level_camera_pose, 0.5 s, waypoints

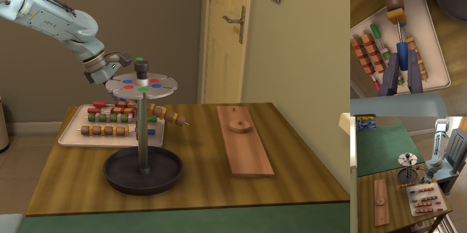R -149 374 937, 45 89 2, -22 14 -97, 14. Base. Camera 510, 1 42 91, 100 -2 0
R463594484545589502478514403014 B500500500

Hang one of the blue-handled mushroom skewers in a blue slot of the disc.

R491581484523597512460520411000
